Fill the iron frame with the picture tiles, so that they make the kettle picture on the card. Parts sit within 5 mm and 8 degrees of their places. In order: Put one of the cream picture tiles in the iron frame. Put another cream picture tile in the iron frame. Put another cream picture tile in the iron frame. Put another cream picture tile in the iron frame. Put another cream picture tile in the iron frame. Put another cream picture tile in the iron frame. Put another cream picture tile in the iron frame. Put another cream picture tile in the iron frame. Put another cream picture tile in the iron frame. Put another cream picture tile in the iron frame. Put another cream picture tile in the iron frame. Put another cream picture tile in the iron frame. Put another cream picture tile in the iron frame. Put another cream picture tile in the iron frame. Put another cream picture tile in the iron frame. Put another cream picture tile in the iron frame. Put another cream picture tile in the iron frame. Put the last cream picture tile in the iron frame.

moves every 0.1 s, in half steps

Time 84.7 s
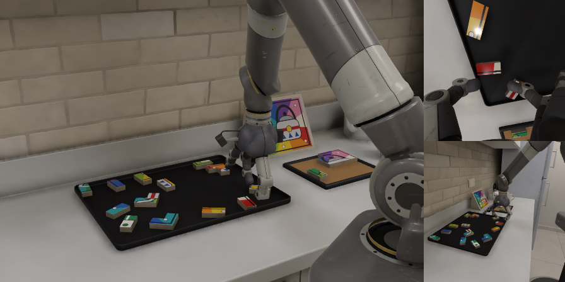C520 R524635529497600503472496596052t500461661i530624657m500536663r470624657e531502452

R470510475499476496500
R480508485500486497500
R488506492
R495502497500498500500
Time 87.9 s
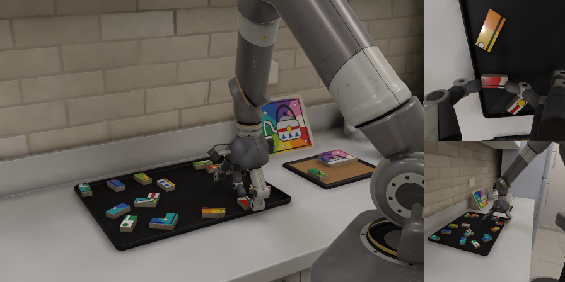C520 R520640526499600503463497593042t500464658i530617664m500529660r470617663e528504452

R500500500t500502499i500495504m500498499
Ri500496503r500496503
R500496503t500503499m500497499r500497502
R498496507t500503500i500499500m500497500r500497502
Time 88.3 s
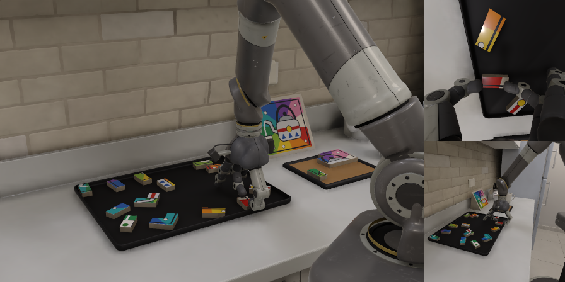C520 R520640526499600503463497593038t500466657i530611668m500527659r470611667e528503452

R496498508i500499500
R497500505t500505501i500514489m500497501r500515489
Rt500505500m500496501
Rt500505500m500496501
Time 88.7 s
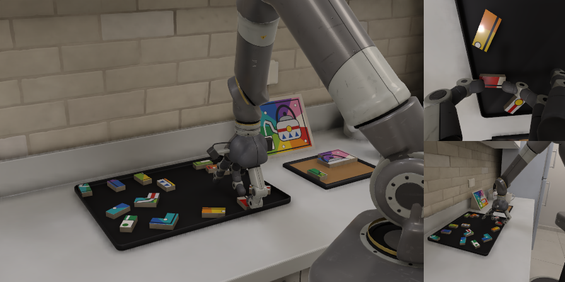C520 R520640527499600503463497593031t500470658i530620661m500524660r470621660e528504453

Rt500504500m500496500
Rt500499500m500503500
R500494500t500491500m500514501
R500486500t500489503m500515503
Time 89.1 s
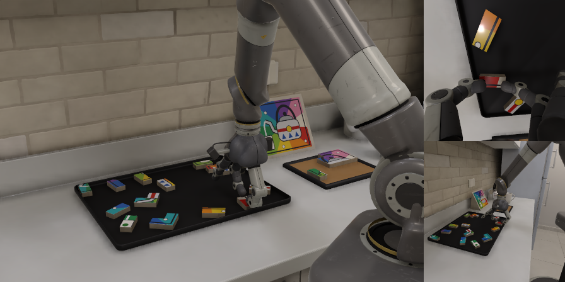C520 R520640527499600503463497593031t500471658i530624657m500525660r470623659e528504453

R502484499
R502490496t500495502
R501494494
R501496494
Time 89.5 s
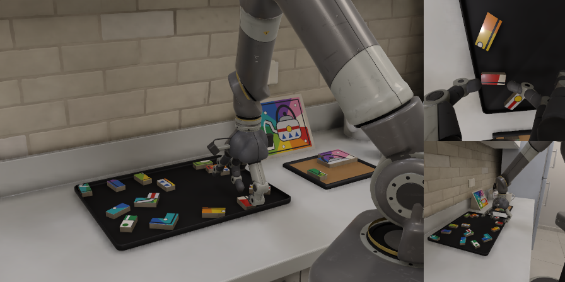C520 R520637526499600503463497593051t500462660i530624657m500536663r470623659e530502451

R502498496
hold
R500500497
hold
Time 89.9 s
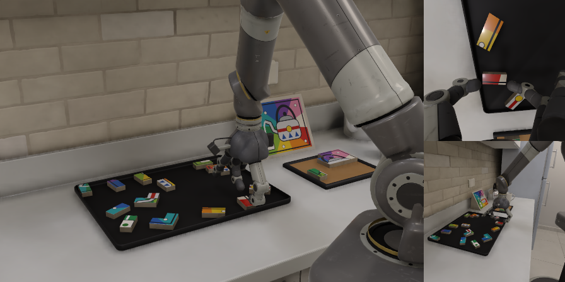C520 R520637526499600503463497593051t500462660i530624657m500536663r470623659e530502450

hold
hold
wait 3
R500504503
R499510506
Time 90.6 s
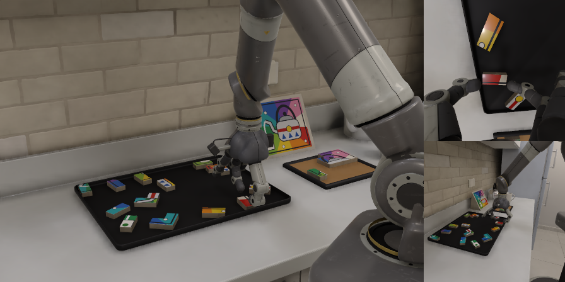C520 R520637526499600503463497593051t500462660i530624657m500536663r470623659e530502451

R499514506
R500514503
R500512500
R500508500
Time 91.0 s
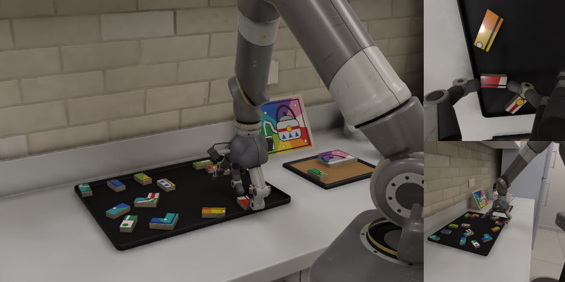C520 R520640526499600503463497593051t500462660i530624657m500536663r470623659e528503453

R500506500t500500499
R500508500
hold
Rt500499502
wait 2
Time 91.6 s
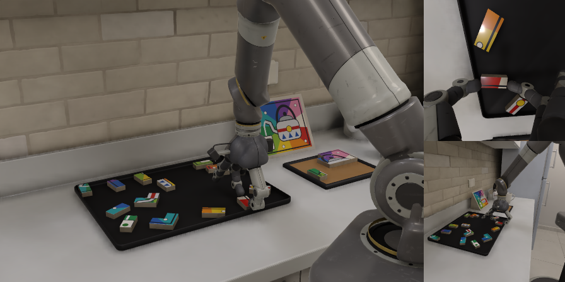C520 R520640526499600502463498593050t500463659i530624657m500536663r470623659e528504453

Rt500505499m500495497
hold
hold
Rt500498501m500499499
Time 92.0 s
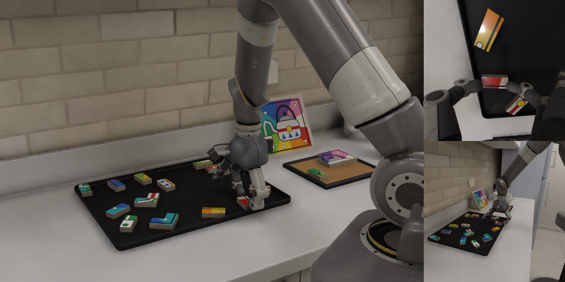C520 R520641526499600502463497593045t500465658i530624657m500534661r470623659e528504453

Rt500499501i500498502m500495498r500500499
Ri500493506r500498502
R500502500t500500501r500496503
Ri500494505r500497502
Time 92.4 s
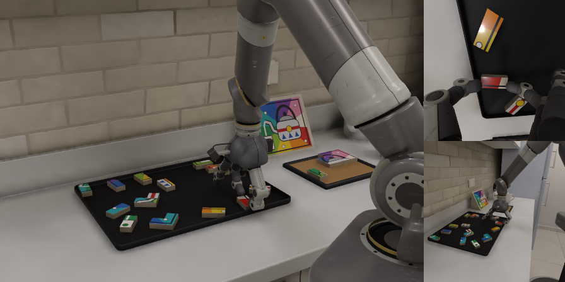C520 R520641527499600503463497593046t500464658i530618662m500533660r470617663e528504453

Ri500495504
R500500500i500495503m500496499r500501499
hold
R500498500i500497502r500504497
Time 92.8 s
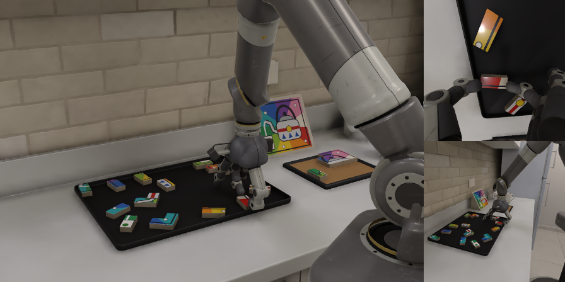C520 R520640527499600503463497593046t500464658i530613666m500532660r470612667e528504453

R500498503i500497502
R497498510
R494500515t500502499i500497502
R492500516
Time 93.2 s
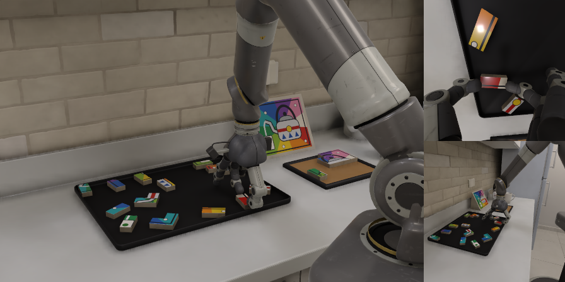C520 R519640529499600503463497593045t500463659i530610668m500532660r470614666e528504454

R494502512
R497504510
R499504506
R500504503
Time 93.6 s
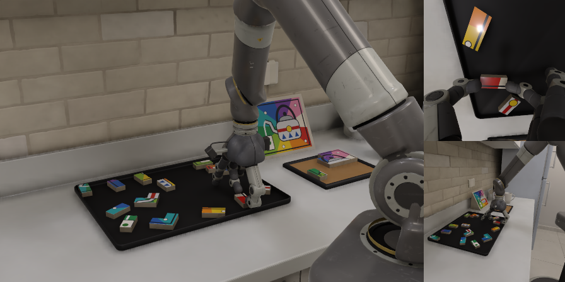C520 R518641531499600503463497593046t500463659i530609669m500532660r470614666e527506455

hold
R500500500
R500498500
R500496500
R500492500
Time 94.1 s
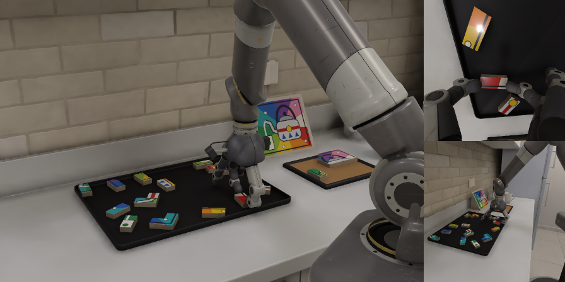C520 R518641531499600503463497593046t500463658i530609669m500532660r470614666e527506455

R500484500
R500478500
R500480500
R505482503
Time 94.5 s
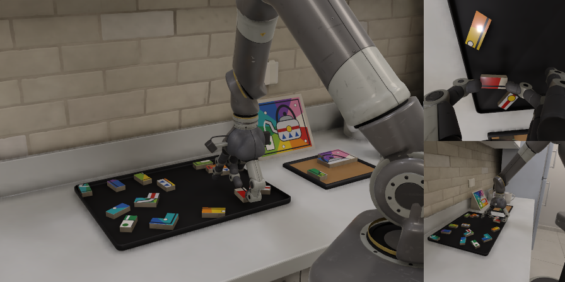C520 R518637531499600503463497593046t500463658i530609669m500532660r470614666e528504454

R515480509
R531480519
R548484531500498500500
R570490546500496500500
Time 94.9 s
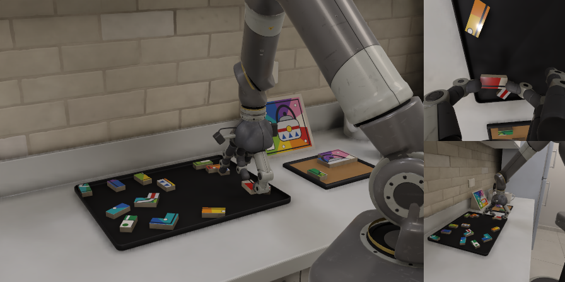C520 R525633535499600503462497592046t500463658i530609669m500532660r470614666e532503455

R590494559500496500500
R604496566500496500500e528514554
R610498571500496500500e530520560
R613500574500496500500e537524565
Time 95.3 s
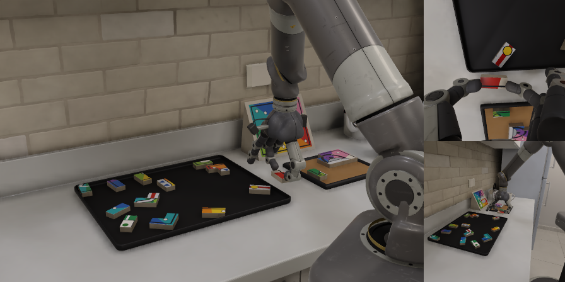C520 R547632549499600503459497591046t500463658i530609669m500532660r470614666e538505467

R615500574502496499500e541526567
R615500574502496499500e545528566
R613500574501494502500e548534567
R613500574501494502500e552540566
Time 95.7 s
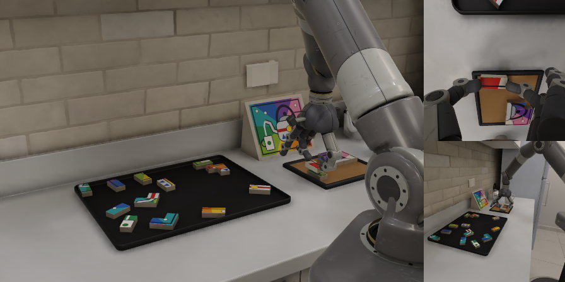C520 R572632565498600502455497589046t500463658i530609669m500532660r470614666e548512482

R615502574502496499500
R609504569502496499500
R598506562503496500500
R584506554503498500500
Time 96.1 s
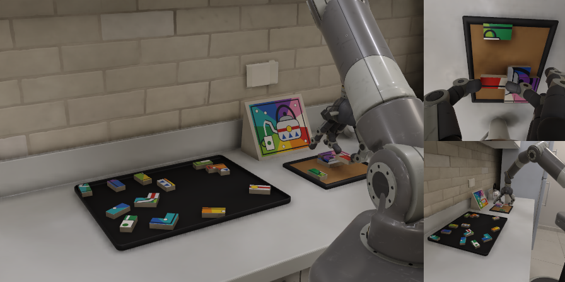C520 R596633581498600502452497588046t500463658i530609669m500532660r470614666e562523496

R564508541502498499500
R544508529502498499500
R529506520
R519502511
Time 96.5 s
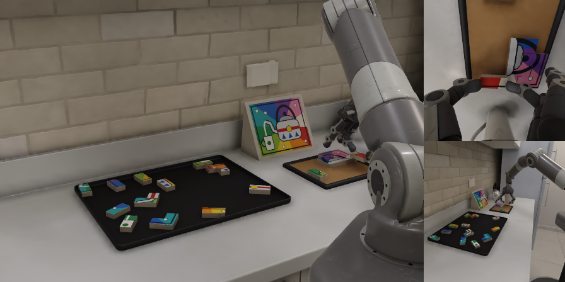C520 R607635588498600502451497587046t500463658i530609669m500532660r470614666e570530502

R508502504
R501500502
hold
R500500500
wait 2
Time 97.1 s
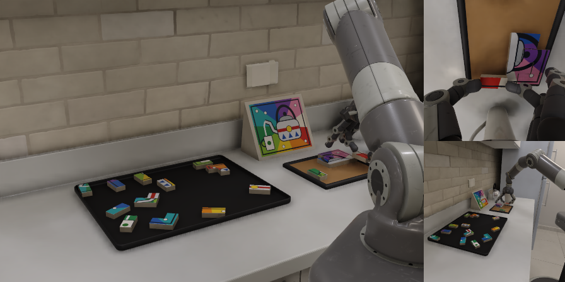C520 R608635589498600503451497587046t500463658i530609669m500532660r470614666e570531503

R500500500500498500500
hold
hold
R500502497501500502500i500501499m500498499
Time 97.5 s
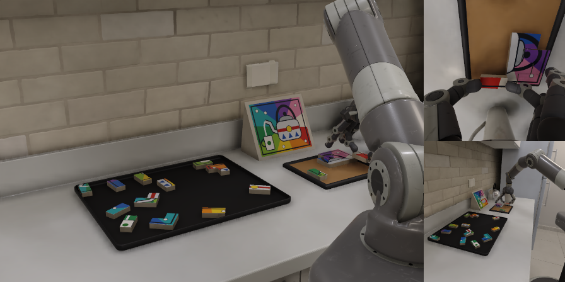C520 R608635589498600503450497587046t500463658i530609669m500532660r470614666e571531503

R501504494504500502500i500502499r500503497
R502508496504500502500i500503498r500504497
R497510500i500504498m500498500r500505496
R497512502i500503498
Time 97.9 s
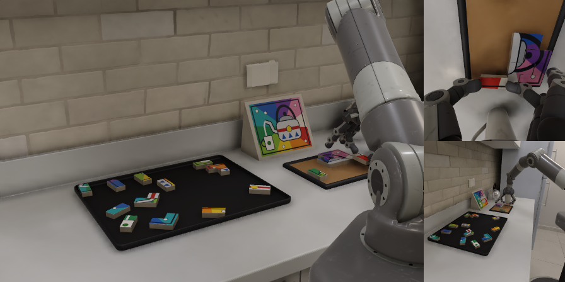C520 R608637588497600505450494587046t500463658i530612667m500532660r470615665e571530502

R498510504t500501500i500503498r500504496
R498506501i500503498r500504497
R500506500
R500504500i500502498r500505496
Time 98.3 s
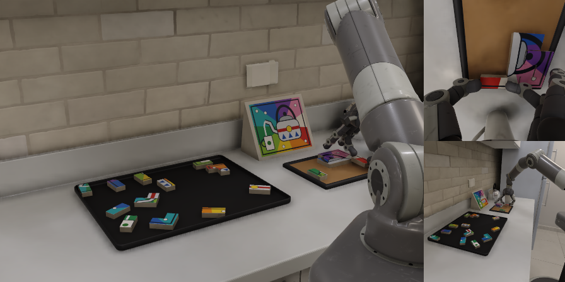C520 R608639589497600505450494587045t500463659i530617664m500532661r470617664e571531503

R500504500t500501499i500503497m500499499
hold
hold
hold
Ri500503498m500499500
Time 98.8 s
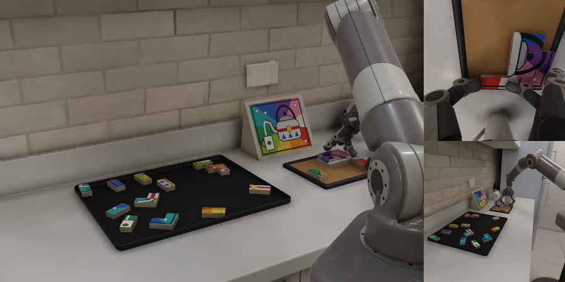C520 R608639589497600505450494587046t500463658i530614666m500532660r470619662e571532503

Rt500500501i500501500m500499500r500499500
Rt500499502m500502500r500499500
Rt500498504m500503500r500501500
Rt500499501i500504497m500505502r500506495
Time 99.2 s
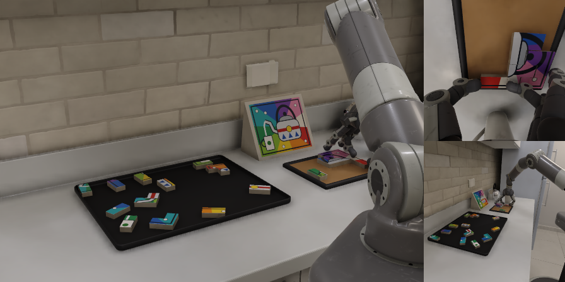C520 R608639589497600505450494587049t500462661i530615665m500534661r470616664e571532503

Ri500507494m500503502r500506495
Ri500508494r500506495
Rr500504496
Rt500499500
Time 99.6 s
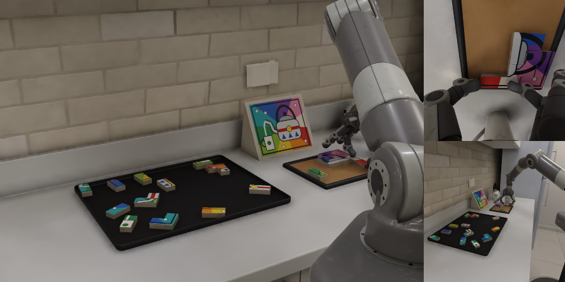C520 R608639589497600505450494587051t500462660i530622660m500536662r470622659e571531503

Rr500501499
R500494500m500501501r500504496
R500486500r500505496
R494480499500502500500i500501499
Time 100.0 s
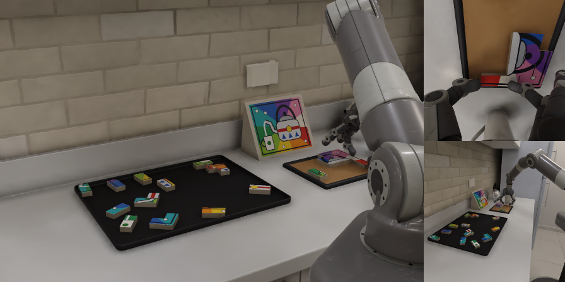C520 R608637589497600505451494587052t500461660i530623658m500537663r470622659e571531503

R483476495498508501500
R465476492498518504500i500501499m500499500
R444480488497532505500i500501499
R422486486496544508500e446488484
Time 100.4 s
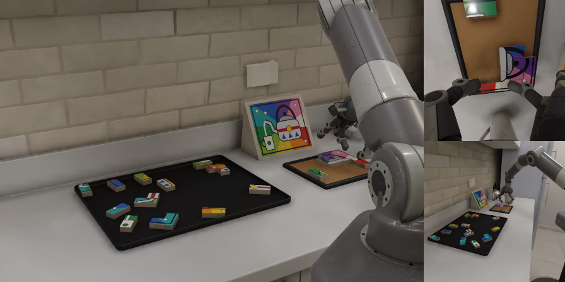C520 R598632587495600504468494595052t500461660i530624657m500536663r470625657e567528500

R398492481496554511500
R383496478497564512500
R375498475498570514500
R371498473498570514500
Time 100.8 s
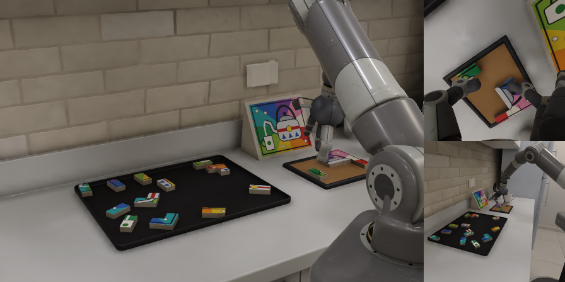C520 R572632582487599508518495598052t500461660i530624657m500536663r470625657e551523494

R371500473501570514500
R371500473503568513500
R371500473504562512500e412490437
R369500474505552509500
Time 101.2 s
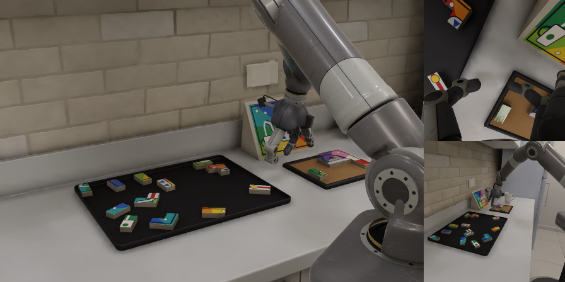C520 R543632576484597518563496577052t500461660i530624657m500536663r470625657e533520481

R369502474505542506500
R372500474504530505500
R370500475502518503500
R369500477501510502500
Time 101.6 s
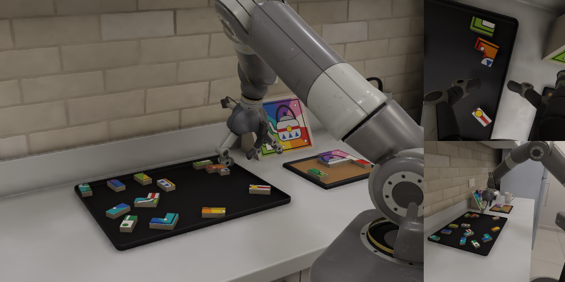C520 R514632571486596523578497563052t500461660i530624657m500536663r470625657e517521468

R369502474501506502500
R372500474e447532456
R370500475e449536462
R369500477
